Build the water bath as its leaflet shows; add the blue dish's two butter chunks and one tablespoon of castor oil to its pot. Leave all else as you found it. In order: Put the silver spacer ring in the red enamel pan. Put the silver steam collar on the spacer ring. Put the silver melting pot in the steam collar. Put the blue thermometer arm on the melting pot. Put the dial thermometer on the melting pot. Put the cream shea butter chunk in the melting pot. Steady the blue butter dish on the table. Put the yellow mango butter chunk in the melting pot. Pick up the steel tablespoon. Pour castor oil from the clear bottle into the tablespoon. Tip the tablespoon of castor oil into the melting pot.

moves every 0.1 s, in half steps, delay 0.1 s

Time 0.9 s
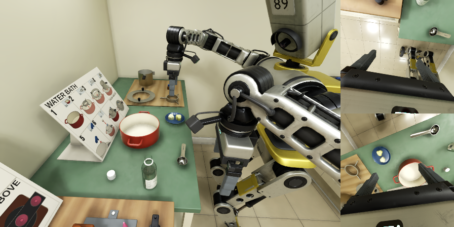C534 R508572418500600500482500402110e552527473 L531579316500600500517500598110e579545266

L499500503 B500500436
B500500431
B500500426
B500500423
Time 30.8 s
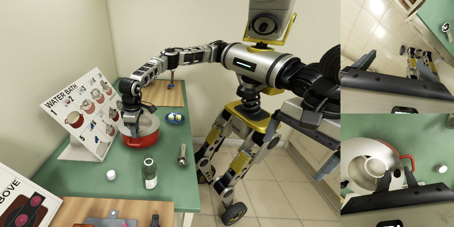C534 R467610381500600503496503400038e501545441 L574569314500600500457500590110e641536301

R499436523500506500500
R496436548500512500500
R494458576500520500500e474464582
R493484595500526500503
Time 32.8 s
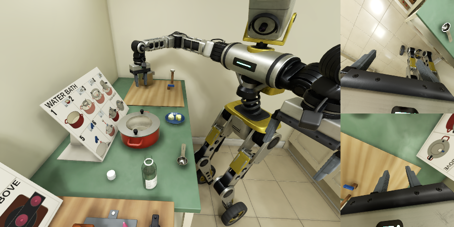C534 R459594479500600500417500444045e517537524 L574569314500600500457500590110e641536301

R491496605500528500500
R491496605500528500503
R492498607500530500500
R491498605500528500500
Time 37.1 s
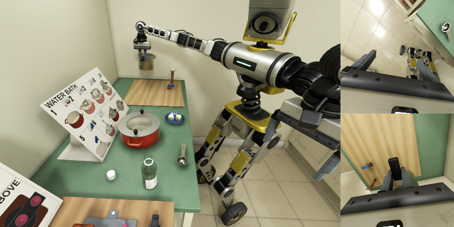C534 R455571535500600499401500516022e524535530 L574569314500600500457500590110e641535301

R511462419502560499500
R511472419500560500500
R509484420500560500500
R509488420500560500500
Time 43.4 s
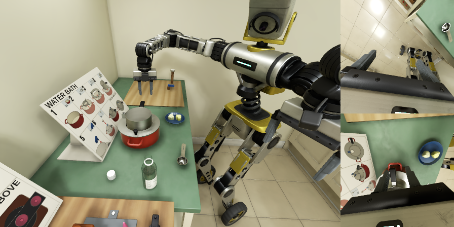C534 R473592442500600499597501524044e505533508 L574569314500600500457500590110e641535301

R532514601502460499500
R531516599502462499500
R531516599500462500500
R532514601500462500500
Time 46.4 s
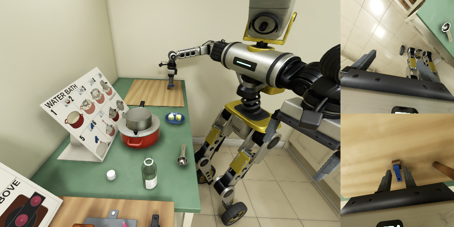C534 R504621541494600500500500600032e577551545 L574569314500600500457500590110e641535301

R500504500e500500500
hold
hold
R500500500500500500476
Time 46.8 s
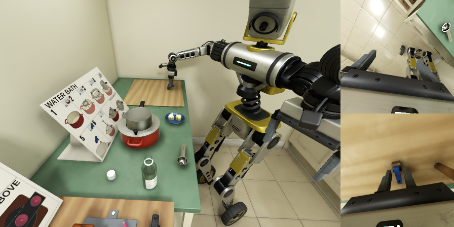C534 R504622541494600500500500600032e577551545 L574569314500600500457500590110e641535301

hold
hold
hold
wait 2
R500474500
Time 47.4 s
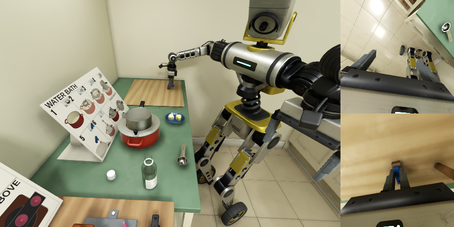C534 R504622541494600500500500600013e577551545 L574569314500600500457500590110e641535301

R498448496
R493428479
R485422460e488492502
R478432435499500498500e470500503
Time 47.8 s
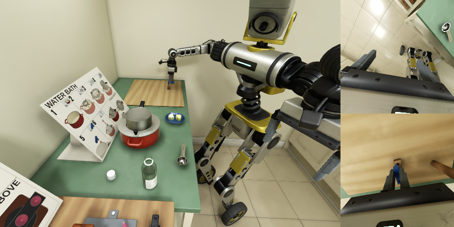C534 R503610538494600500500500600013e577549545 L574569314500600500457500590110e641535301

R470450416
R467458406
R468460404501500497500
R468462404
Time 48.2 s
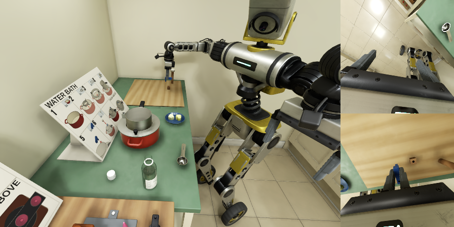C534 R496599520495600500500500600013e564547546 L574569314500600500457500590110e641535301

R465466403499500498500
R464470401
R464476401
R466482400499500498500
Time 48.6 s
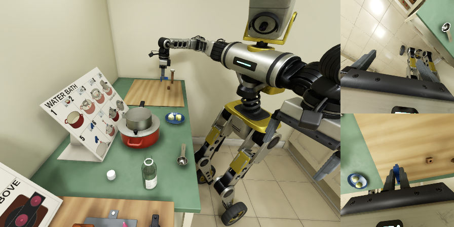C534 R489592498496600500500500600013e545543542 L574569314500600500457500590110e641535301

R465486398
R464490397
R464494397
R465496398499500498500e415478432
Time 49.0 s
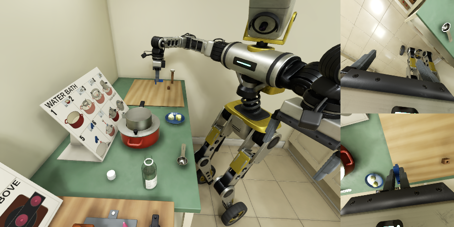C534 R481589476497600500501500600013e525539531 L574569314500600500457500590110e641535301

R465498398e421474427
R462496397
R465496398500500500500
R465496398
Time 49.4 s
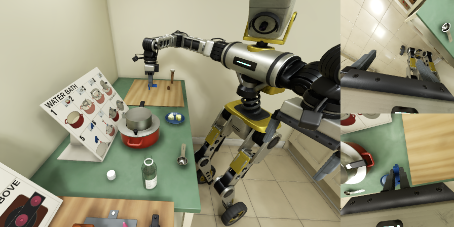C534 R473588454498600500501500600013e508534514 L574569314500600500457500590110e641535301

R465498398
R464498397
R464498397499500498500
R463498399
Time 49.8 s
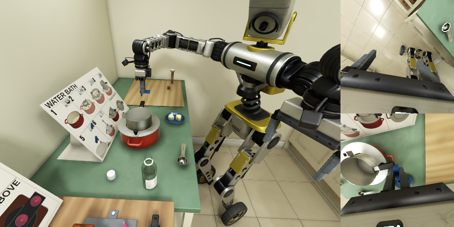C534 R466588431499600500501500600013e498533493 L574569314500600500457500590110e641535301

R463496399
R464496401
R468498408
R475498429500498500500
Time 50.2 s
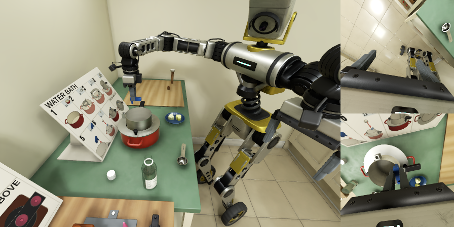C534 R458587410500600500501500600013e495533469 L574569314500600500457500590110e641535301

R481498453
R489498479
hold
R498500501
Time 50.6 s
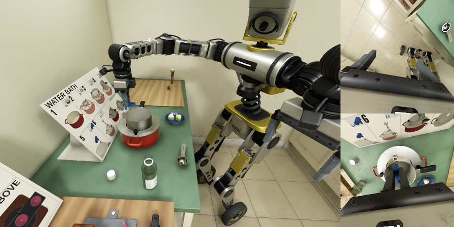C534 R455587401500600500500500600013e496534460 L574569314500600500457500590110e641535301

R500500500
hold
hold
hold
R488508500
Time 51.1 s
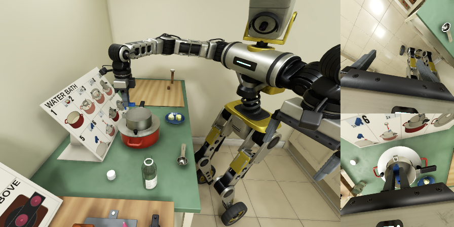C534 R455587401500600500500500600013e496534460 L574569314500600500457500590110e641535301

R479518500497500499500
R484520500
R491516500
R497512499
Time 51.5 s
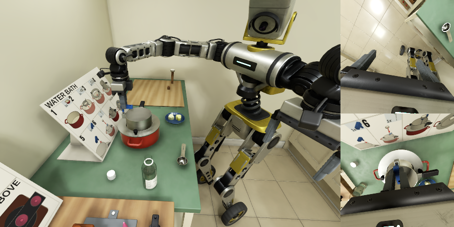C534 R452590401501600499500501600013e496536458 L574569314500600500457500590110e641535301

R500514500
R500516500
R500518500
R500522500
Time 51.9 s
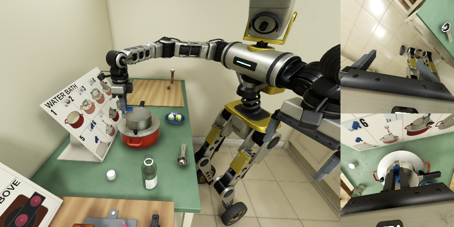C534 R452594401500600499500501600013e496537458 L574569314500600500457500590110e641535301

R500520500
R500512500
hold
hold
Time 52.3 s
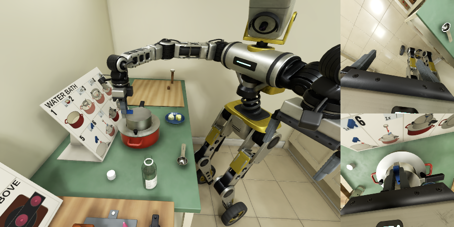C534 R452597401500600499500501600013e496539458 L574569314500600500457500590110e641535301

R500500500500498500500
hold
hold
R500500500500500500519
hold
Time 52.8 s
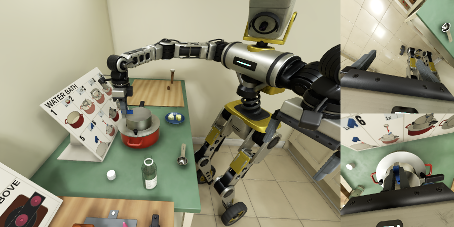C534 R452597401500600499499501600016e496539458 L574569314500600500457500590110e641535301

hold
hold
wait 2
R500474500
R501450506
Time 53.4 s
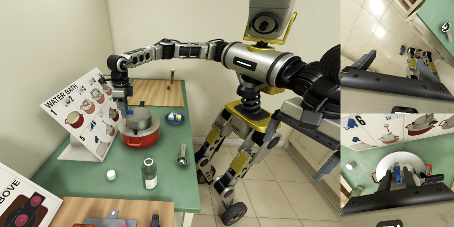C534 R452596401501600499499501600032e496538458 L574569314500600500457500590110e641535301

R511444533500496500500
R520454562500492500504
R527474588500488500500e497476604
R532494601500486500503
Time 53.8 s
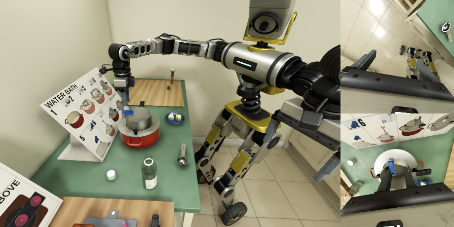C534 R455585410500600499495501600036e495532473 L574569314500600500457500590110e641535301

R535502606500484500500
R535502606502484499503
R535504606501484497500
R535504606501484497500
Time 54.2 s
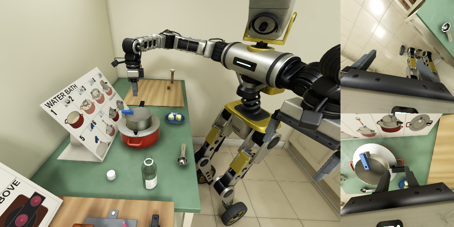C534 R462585432500600499484501599040e500532498 L574569314500600500457500590110e641536301

R535502606500484500500
R535502606500484500503
R534504604502484499500
R534504604502484499503
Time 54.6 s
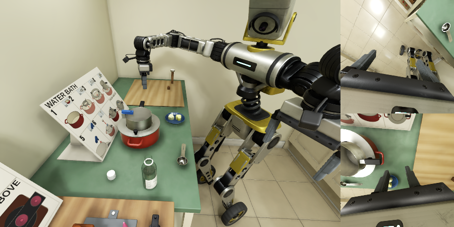C534 R470586455500600499472501596043e511535518 L574569314500600500457500590110e641536301

R534502604502484499500
R534502604502486499500
R534502604500486500500
R534504604499484498504
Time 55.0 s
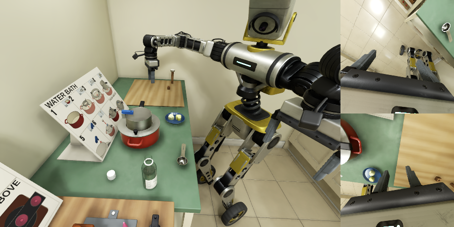C534 R477587478500600500461500592046e528539533 L574569314500600500457500590110e641536301

R534502604501484497500
R534502604502486499500
R534504604502486499500
R534504604500484500504e580520525
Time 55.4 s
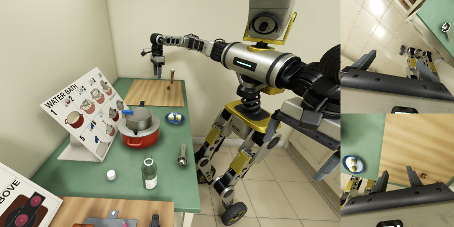C534 R485587501500600499451501587050e546543542 L574569314500600500457500590110e641536301

R532502605500484500500e577524520
R532502605502484499500e568524513
R533502603502484499500e562510509
R533504603500484500504e558494507
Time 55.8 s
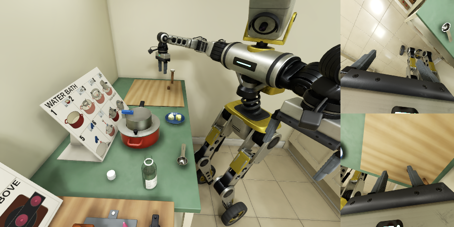C534 R492588523500600499441501581054e561547545 L574569314500600500457500590110e641535301

R534502604501486502500
R534502604503486501500
R534504604502484499500e539480501
R533502603502484499504
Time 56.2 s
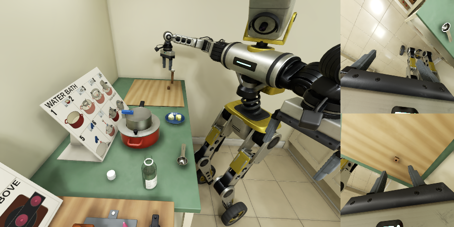C534 R500588546500600500432500574058e572545546 L574569314500600500457500590110e641536301

R532500601501484502500
R528502594501486502500
R524502573502490499500
R516502550502492499500
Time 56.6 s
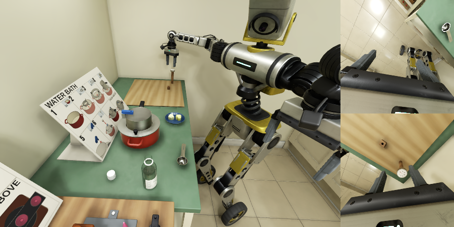C534 R506589567500600500425500566062e575542546 L574569314500600500457500590110e641536301

R507500526
hold
hold
hold
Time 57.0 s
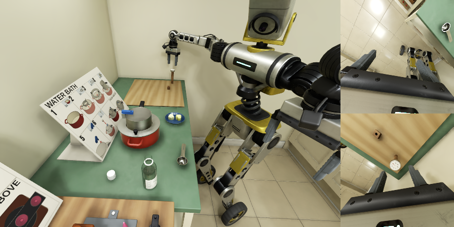C534 R508589572500600500423500564062e575542546 L574569314500600500457500590110e641536301

hold
R503522494500500500495e506512499
R506544490e512520498
R505554493
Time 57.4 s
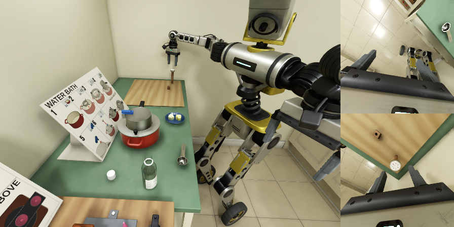C534 R508592571500600500423500564057e576544546 L574569314500600500457500590110e641536301

R502550495
R501540497
R500526500
R500514500
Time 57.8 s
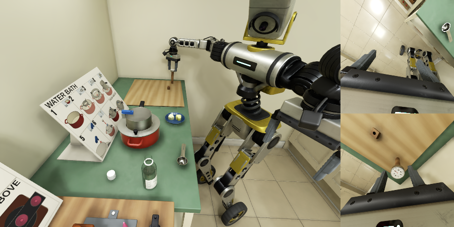C534 R509602570500600500423500564057e577546546 L574569314500600500457500590110e641535301

hold
hold
hold
R500500500500500500474
hold
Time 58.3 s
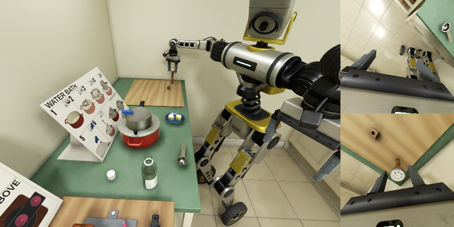C534 R509603570500600500423500564057e577546546 L574569314500600500457500590110e641535301

hold
hold
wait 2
R500474500500500500490
R500446500
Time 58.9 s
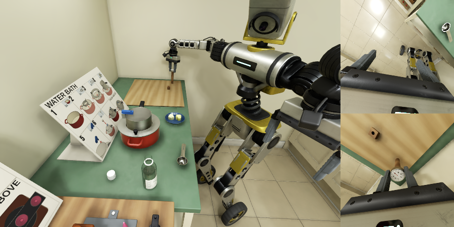C534 R509602570500600500423500564036e577545546 L574569314500600500457500590110e641535301

R500420500e494490501
R500404500e492482502
R500396500e489456501 Le500502500
R499398494499500498500e490436499
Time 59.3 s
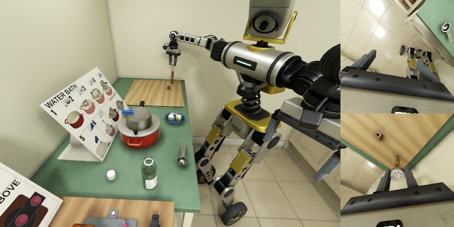C534 R509584570500600500423500564036e576540546 L574569314500600500457500590110e641535301

R490416465499504498500e497432495
R480442434500510500500e498432492
R474468410500514500500e499438489
R471486400500514500500e489460492
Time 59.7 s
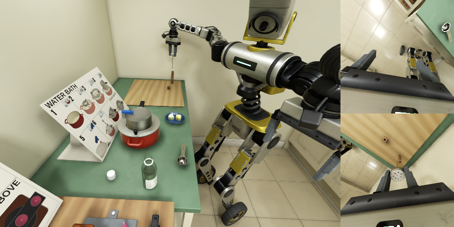C534 R506568560500600501426500568036e575525544 L574569314500600500457500590110e641535301

R469494396498514501500e478486498
R469494396498516501500e471502502
R469494396498516501500e462500500
R470494395497516499500e454502500
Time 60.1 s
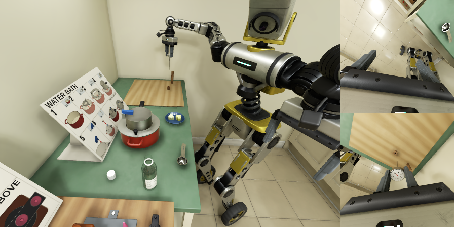C534 R499566538500600501435499576036e569523544 L574569314500600500457500590110e641535301

R470494395499516498500e443510499
R470496398500516500500e435516497
R470498398500514500500e425522493
R470498398498514501500e416536489
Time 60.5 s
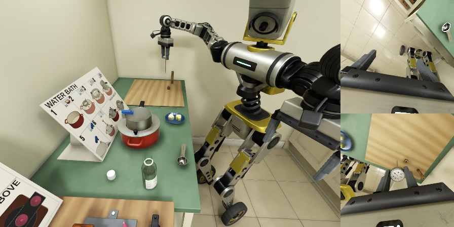C534 R493565516500600501444500583036e555527543 L574569314500600500457500590110e641535301

R469498396498516501500
R471498400500516500500
R477502424500512500500
R484502450500508500500
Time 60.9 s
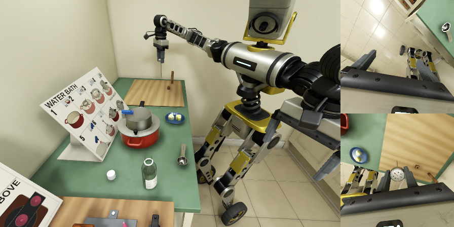C534 R486565494500600500453500588036e534538537 L574569314500600500457500590110e641535301

R488500461498506501500e458524477
R490500460500506500500e465508478 Le500500500
R489500458500506500500e467498477 Le500504500
R482498437500508500500e451498465 Le500506500
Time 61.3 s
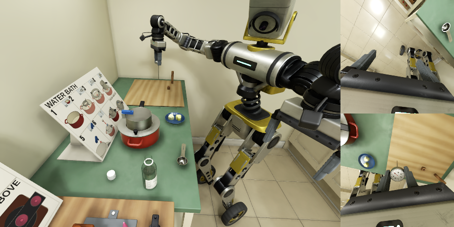C534 R484565485500600500457500590036e526541532 L574569314500600500457500590110e641535301

R474500414500512500500e433502448
R470500398500516500500e427498433 Le500502500
R470500395500516500500e434488429 Le500502500
R470500395498514501500e443476429 Le500502500
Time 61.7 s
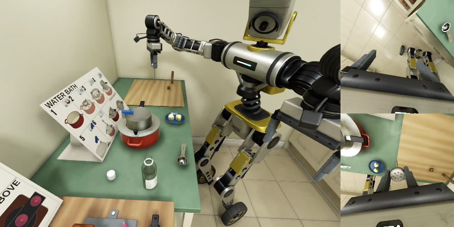C534 R478565466501600500466500594036e511540519 L574569314500600500457500590110e641536301

R470500395498514501500e451466427
R470500398498516501500e459456424
R470500398498516501500e465458419 Le501496502
R470500398498516501500e465470410
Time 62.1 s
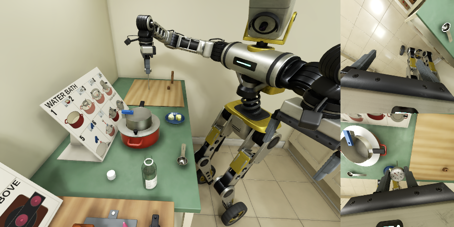C534 R471565444500600500478500597036e502532502 L574569314500600500457500590110e641536301

R469500396498514501500
R469504396500514500500
R470504395500514500500
R471506397498514501500
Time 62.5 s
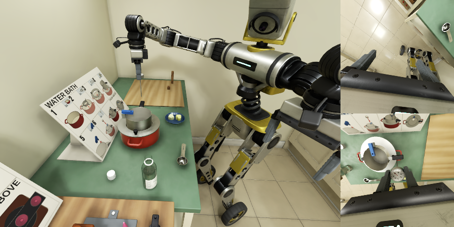C534 R465565421501600501489499599036e496528480 L574569314500600500457500590110e641536301

R472506403498514501500
R477506424498512501500
R485504447498508501500
R491504471
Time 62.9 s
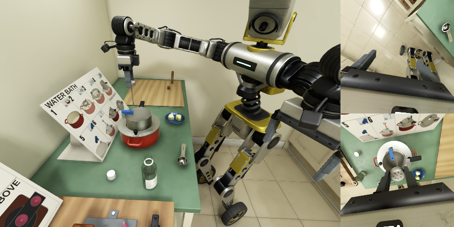C534 R459566403500600500498500600036e497527461 L574569314500600500457500590110e641536301

hold
R500502500500500500500
R499500503
hold
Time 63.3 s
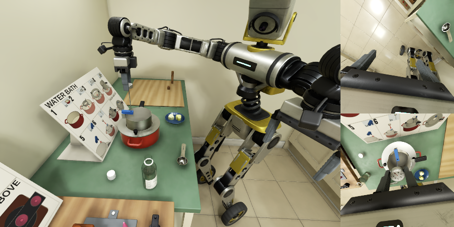C534 R459566400500600500499500600036e497527459 L574569314500600500457500590110e641536301

R500500500
hold
hold
R497510499503500501500
R496518500504500500500
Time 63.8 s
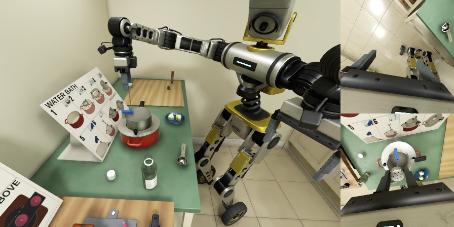C534 R458567400500600501499499600036e497528459 L574569314500600500457500590110e641536301

R497520499
R500518500
R500518500
R500516500
